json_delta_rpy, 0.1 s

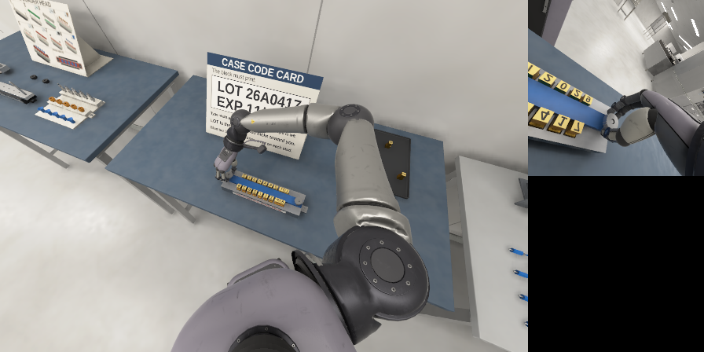R 466 -52 59, 0 0 -100, -38 93 0, 21, tips 11 22 104, 20 54 105, 5 56 105, -9 36 47. Base. Head -24 61. Camera 112 -28 645, 45 -20 -87, -41 -91 0

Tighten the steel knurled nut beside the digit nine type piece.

{"arm": {"position": {"x": 0.4, "y": 0.2, "z": 0.2}, "rotation": {"roll": 0.0, "pitch": 0.1, "yaw": 1.7}, "grip": 0.07, "thumb": {"thumb_x": -1.3, "thumb_y": -5.5, "thumb_z": 1.5}, "index": {"index_x": 0.6, "index_y": 2.5, "index_z": 0.8}, "middle": {"middle_x": 0.0, "middle_y": 2.4, "middle_z": 1.0}}}
